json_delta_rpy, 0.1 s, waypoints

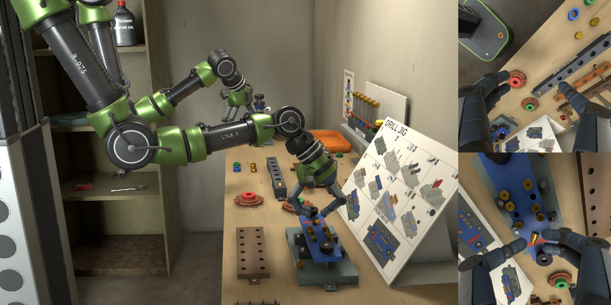R 627 -128 89, 1 -1 -100, -95 30 -1, 20, tips 0 -19 129, 12 18 130, -12 18 130. L 482 297 201, 0 0 -100, 77 64 0, 78, tips 0 48 146, 12 -47 147, -12 -47 147. Base. Camera 410 -1038 531, 2 96 -29, 100 -3 -4

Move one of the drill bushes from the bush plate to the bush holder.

{"right": {"position": {"x": 0.7, "y": -0.2, "z": -22.0}, "rotation": {"roll": -0.1, "pitch": -0.1, "yaw": -0.3}, "grip": 0.17, "thumb": {"thumb_x": 0.0, "thumb_y": -0.3, "thumb_z": 0.1}, "index": {"index_x": 0.0, "index_y": 0.3, "index_z": 0.1}, "middle": {"middle_x": 0.0, "middle_y": 0.3, "middle_z": 0.2}}, "left": {"position": {"x": -0.6, "y": 0.2, "z": 0.2}, "thumb": {"thumb_x": 0.0, "thumb_y": -1.0, "thumb_z": -0.1}, "middle": {"middle_x": 0.0, "middle_y": -0.3, "middle_z": 0.0}}, "base": {"forward": -0.2, "left": -0.3, "turn_left": 0.0}}
